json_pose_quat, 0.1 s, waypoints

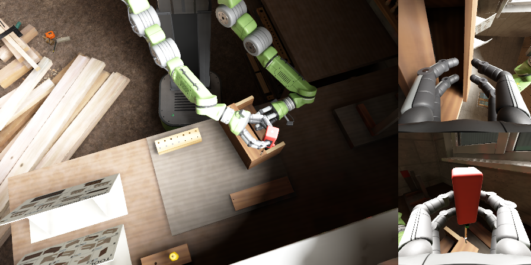R 681 311 1159, 47 87 -16, 88 -47 0, 35, tips 19 -23 145, 18 28 147, -18 28 146, -18 -23 145. L 542 310 962, 43 -87 -24, 11 -21 97, 23, tips 18 19 147, 18 -19 146, -18 -19 147, -18 19 146. Base. Camera 1091 74 2208, -38 -1 -92, 2 100 -2
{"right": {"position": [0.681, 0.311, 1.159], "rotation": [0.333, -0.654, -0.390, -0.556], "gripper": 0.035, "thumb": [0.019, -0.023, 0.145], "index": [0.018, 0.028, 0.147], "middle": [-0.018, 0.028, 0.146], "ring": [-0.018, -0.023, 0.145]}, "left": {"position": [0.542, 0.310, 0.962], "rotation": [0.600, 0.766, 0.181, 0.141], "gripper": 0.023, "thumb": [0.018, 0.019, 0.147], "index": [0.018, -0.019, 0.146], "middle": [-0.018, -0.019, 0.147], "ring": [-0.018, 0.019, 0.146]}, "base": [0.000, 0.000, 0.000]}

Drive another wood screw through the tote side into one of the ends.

{"right": {"position": [0.681, 0.311, 1.157], "rotation": [0.333, -0.654, -0.389, -0.557], "gripper": 0.021, "thumb": [0.019, 0.015, 0.124], "index": [0.016, -0.026, 0.113], "middle": [-0.020, -0.026, 0.113], "ring": [-0.020, 0.026, 0.111]}, "left": {"rotation": [0.604, 0.764, 0.180, 0.141], "thumb": [0.018, 0.019, 0.146], "index": [0.018, -0.020, 0.146], "ring": [-0.018, 0.020, 0.146]}}
